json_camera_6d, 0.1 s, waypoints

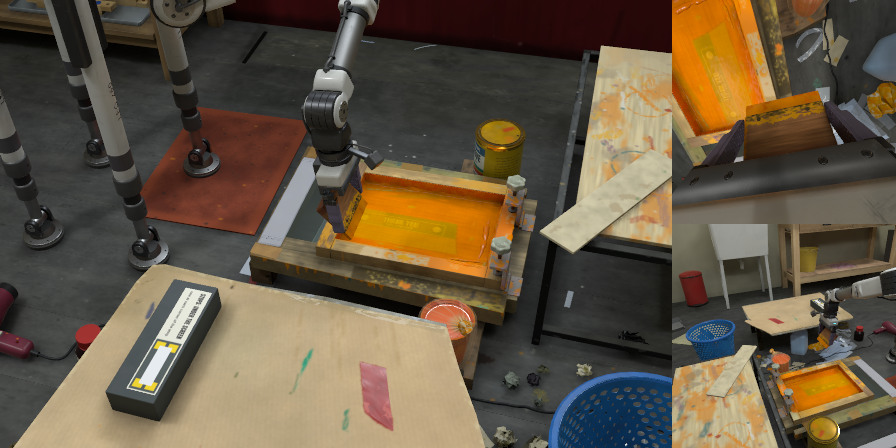R 22 -33 1614, 18 75 64, -31 66 -69, 107. Base. Camera 1359, -5 -73 -68
{"arm": {"position": [0.022, -0.033, 1.614], "rotation": [0.933, 0.073, -0.351, -0.309, 0.659, -0.686], "gripper": 0.107}, "base": [0.000, 0.000, 0.000]}

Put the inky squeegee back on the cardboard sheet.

{"arm": {"position": [0.010, 0.004, 1.537], "rotation": [0.857, -0.117, -0.502, -0.310, 0.661, -0.683], "gripper": 0.095}, "base": [0.000, 0.000, 0.000]}
